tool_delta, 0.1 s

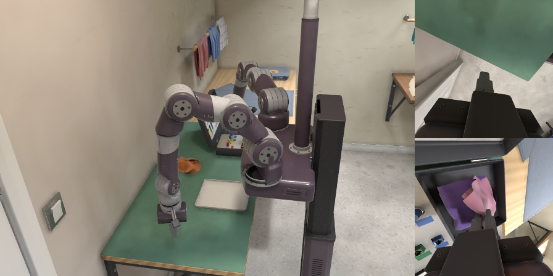R 146 941 1974, 11 87 49, 18 -50 85, 10. L -163 882 972, -1 100 9, 100 0 7, 0. Base. Camera 1040, -3 47 88, 100 6 0

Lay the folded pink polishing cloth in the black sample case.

R500499500500500500495 L500500500500500500501
